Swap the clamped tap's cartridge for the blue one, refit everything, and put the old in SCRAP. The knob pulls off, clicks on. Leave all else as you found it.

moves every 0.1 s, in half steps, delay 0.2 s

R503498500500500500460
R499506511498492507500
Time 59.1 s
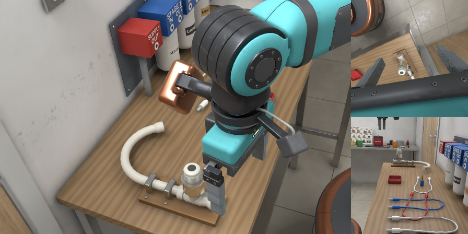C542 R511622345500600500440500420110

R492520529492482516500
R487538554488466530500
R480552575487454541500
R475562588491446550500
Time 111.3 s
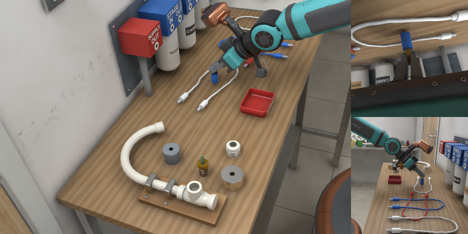C542 R507674493436569535452500412006

R479470371498474501500
R478476357498472501500
R477476352498472501500
R476476351500470500500
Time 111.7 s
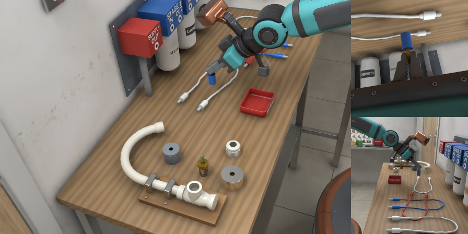C542 R504666477433568528462501407006

R476478351498470501500
R477478352497470500500
R477476352497470500500
R477476352497470500500
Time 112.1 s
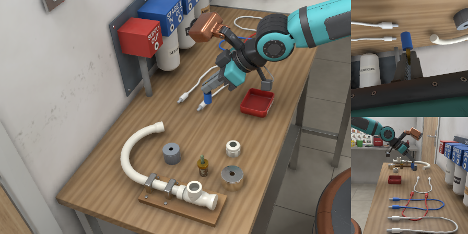C542 R500663452429568516478501402006

R479478351498470501500
R479478351498472501500
R479476351498472501500
R477476352498470501500
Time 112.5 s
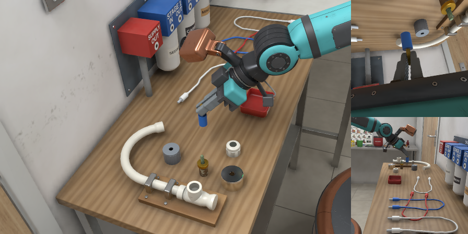C542 R496659426427569503496500400006

R479478354498470501500
R480484362497472500500
R484494377499476498500
R489514412499482498500
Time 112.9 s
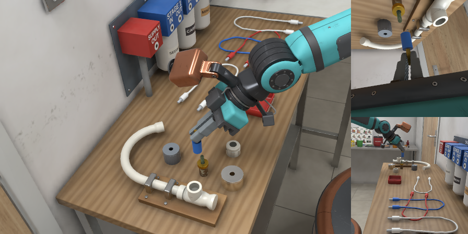C542 R492655400427568491513501401006

R495532448
R499528480498496501500
hold
R502500499
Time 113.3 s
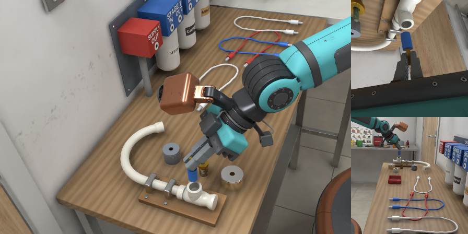C542 R489657383429569483524500403006

R503498500
hold
hold
hold
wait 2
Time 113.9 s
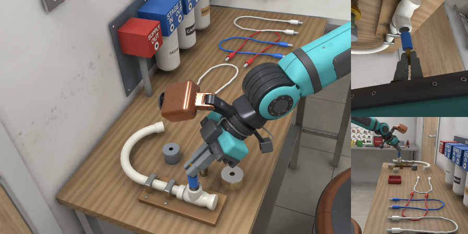C542 R489659382429568482524500403006

hold
R504506502
R504514502
R504520502
R503520500
R503520500
R503520500
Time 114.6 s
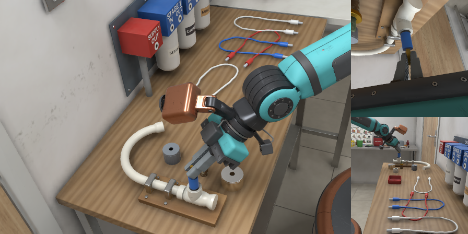C542 R489661383429568482524500403006

R501522502
R501520502
R503516500
R503508500
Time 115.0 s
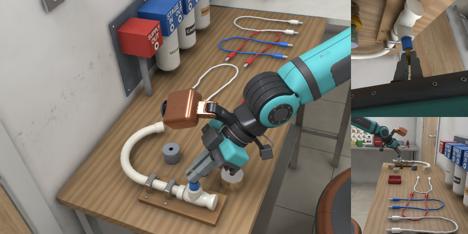C542 R489665383429568482524500403006

hold
hold
R503508500500500497540
R503508500500500497540
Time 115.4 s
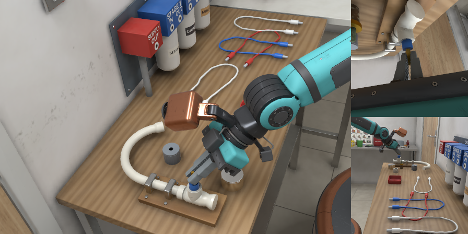C542 R489666383428568482524500403006

R501502502500500500531
R503496500
hold
hold
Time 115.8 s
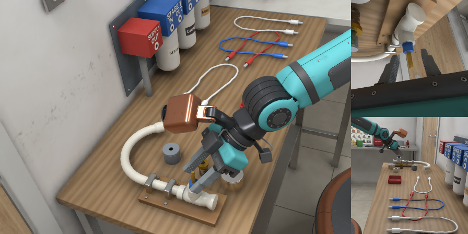C542 R489667383429568482524500403050

R512488503
R530472509
R548466526500502500500
R558476551500506500500
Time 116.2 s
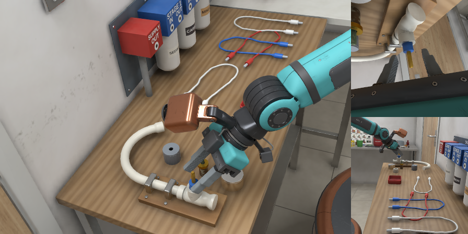C542 R490666383429568482524500403050

R554506577500512500500
R545536599502518499500
R534550598502520499500
R525546583502516499500
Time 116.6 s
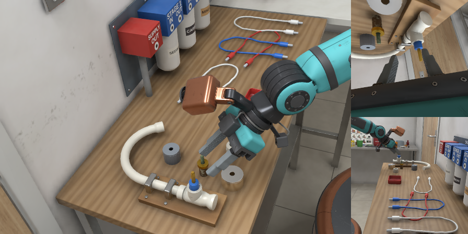C542 R499664392428568485520500402050

R515530554500510500500
hold
R505504509
hold
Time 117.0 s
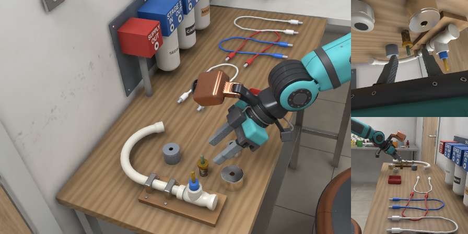C542 R503672406428568491512500401050

hold
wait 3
R500498497
hold
hold
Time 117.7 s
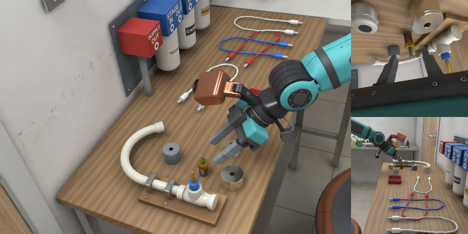C542 R503672406428568492511500401050

hold
R489510499
R476522496
R465534494
R462534494
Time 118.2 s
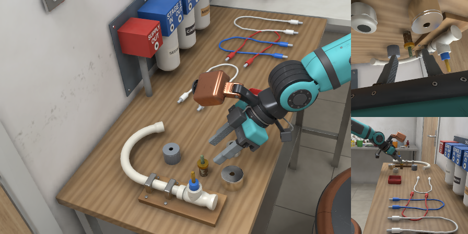C542 R503672406427568492511500401050

R468530495
R473524495
R485516497
hold
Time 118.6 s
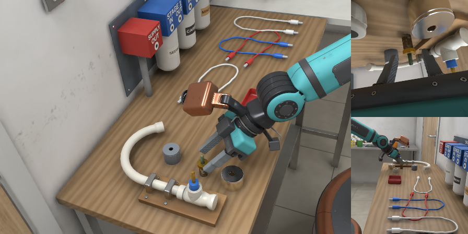C542 R496678405428568492511500401050

hold
hold
R502496499500500500460
R502496499500500500460
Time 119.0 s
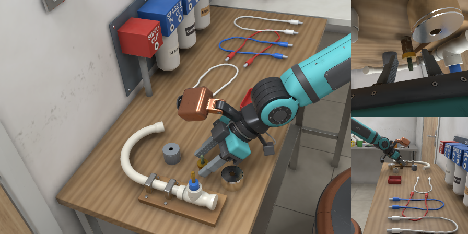C542 R494681405428568492511500401050

R502498499500500500460
R503498500500500500474
R503494500
R503478500
R501458502
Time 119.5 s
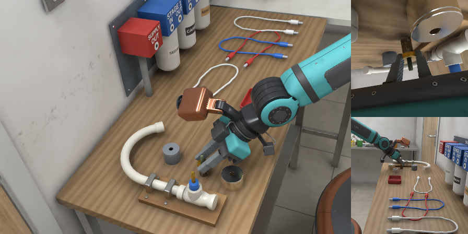C542 R494681405428568492511500401025

R503440500
R500432497
R499426486500498500500
R494424469500496500500
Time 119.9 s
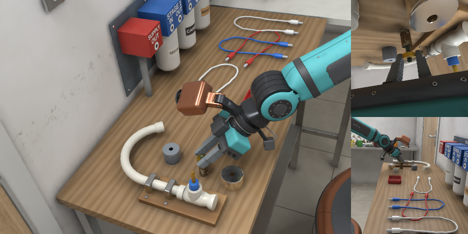C542 R494675405428569492511500401025

R490426442500490500500
R484432418501486502500
R480444404498482501500
R481458405498482501500
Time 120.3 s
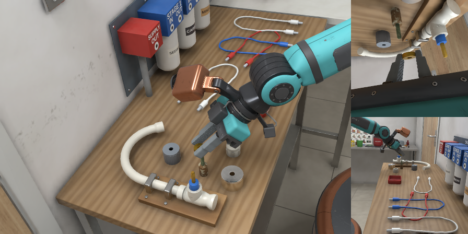C542 R493662400428569490514500401025

R485486430
R492512458498492501500
R499520483
R502512496500498500500
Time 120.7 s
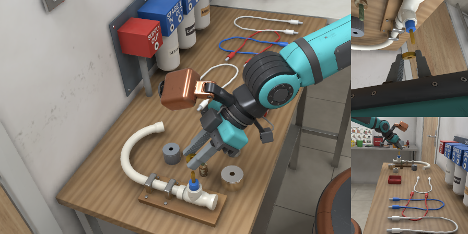C542 R489655385429569483523500403025

hold
R503498500
hold
hold
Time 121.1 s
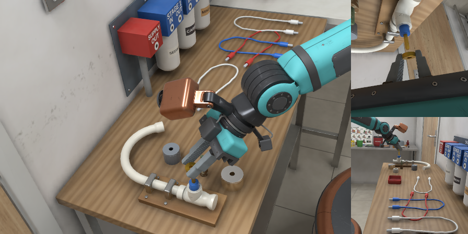C542 R489658382430569482525500403025

R503506500
R503514500
R503518500
R503514500
hold
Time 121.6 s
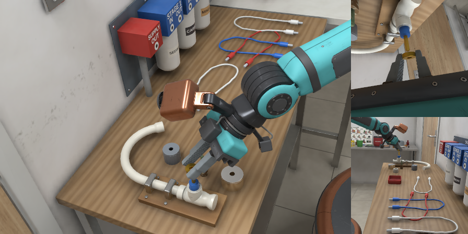C542 R489659382430569482525500403025

hold
R503498500
hold
hold
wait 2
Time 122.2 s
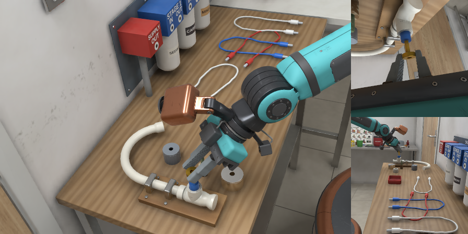C542 R489661382430569482525500403025

hold
R504496502
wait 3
R502516499
R502532499
R502540499
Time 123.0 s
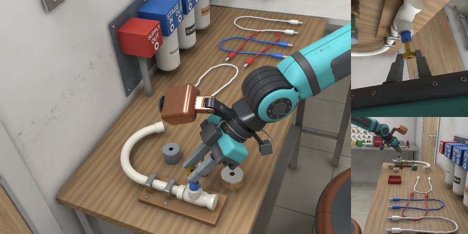C542 R489661383430569482525500403025

R503532500
hold
hold
R503500500
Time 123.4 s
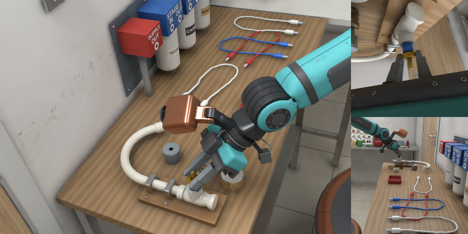C542 R489668382429569482525500403025

hold
hold
R503500500500500500540
hold
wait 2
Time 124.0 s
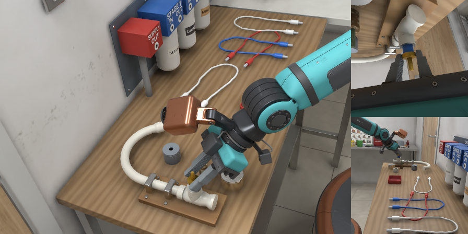C542 R489668383429569482525500403038

hold
hold
R508486501
R521468504
R529446518501502494500
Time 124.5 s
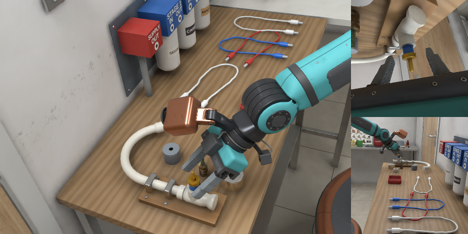C542 R489668383429569482525500403065

R531434536503504485500
R513444558506510469500
R486466575511514456500
R463488588512516444500
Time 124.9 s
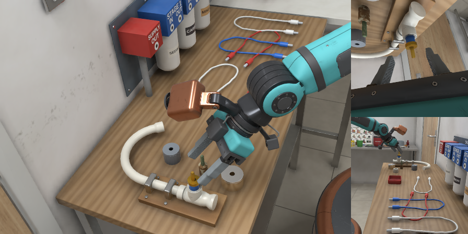C542 R493660386433572484523499403065

R451500592511518440500
R449508594509518437500
R449516594509518437500
R451536590507518438500
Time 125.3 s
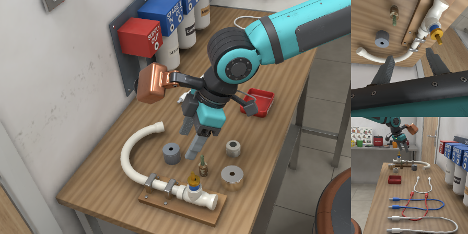C542 R487657401459591494514499401065

R458560579506516447500
R470574559503512459500
R483570534503506478500
R494548515
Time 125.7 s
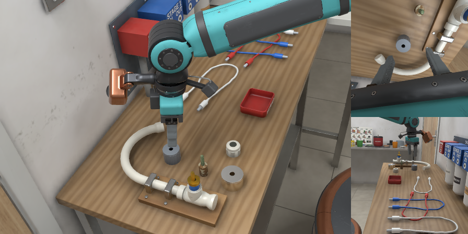C542 R479665416493600499503499400065

R501522504502500499500
R501506502
hold
hold
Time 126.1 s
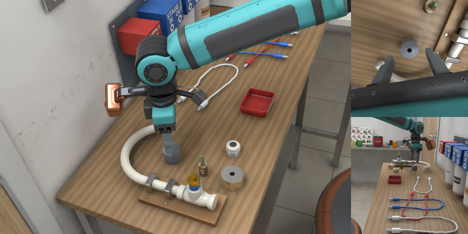C542 R477673419500600500501500400065

hold
R503516500
R503534500
R502550499
R502552499
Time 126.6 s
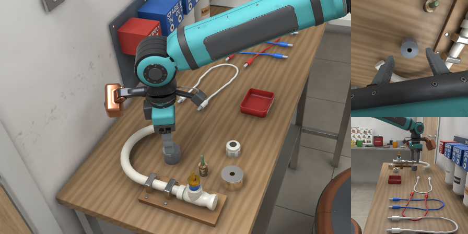C542 R477674419500600500501500400065

R502548499
R503542500
R501526502
hold
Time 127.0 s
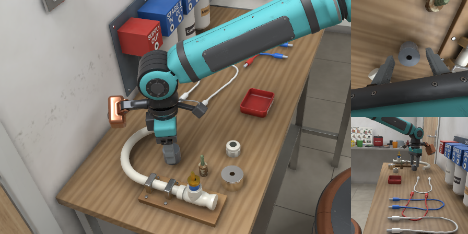C542 R477683419500600500501500400065

hold
hold
R503496500500500500460
R503498500500500500460
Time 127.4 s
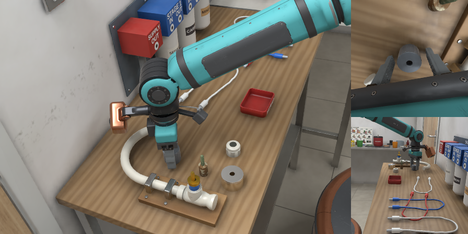C542 R477687419500600500501500400065

R503498500500500500460
R503498500500500500490
R502492499500500500490
R503468498500494500490
R505442491500480500500
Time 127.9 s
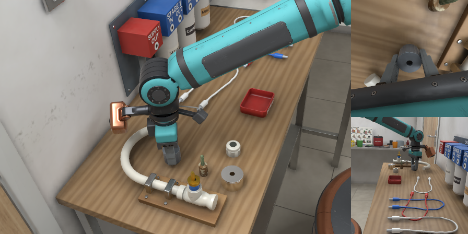C542 R477687419500600500501500400042

R513426477500442500500
R519428462500404500500
R522438450500376500500
R523446446500366500500
